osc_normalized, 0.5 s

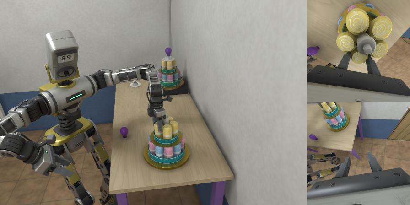R 492 -312 1094, 26 58 -77, 91 -41 0, 51. L 509 190 1000, 0 0 -100, 90 -44 0, 44. Base. Camera 1159 -595 1707, -57 67 -48, 78 63 -5

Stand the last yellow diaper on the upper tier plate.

[0.000, 0.000, 0.000, 0.000, 0.000, 0.000, 0.08, -0.001, 0.000, -0.003, 0.000, 0.000, 0.000, -0.07, 0.000, 0.000, 0.000]
